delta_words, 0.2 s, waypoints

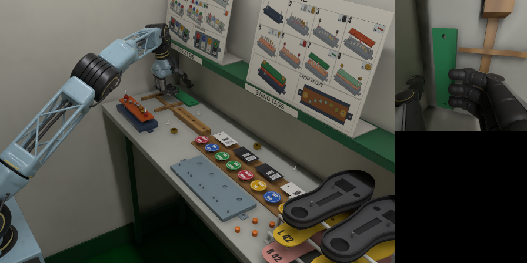R -121 754 1617, 16 98 10, -82 19 -53, 59, tips 0 -97 173, 30 -14 150, 0 -15 149, -30 -15 149. Base. Camera 783, 0 51 86, 100 1 0

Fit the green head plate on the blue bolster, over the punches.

R up 1 tipaway 0 close 8t500508503i500501504m500501504r500501504
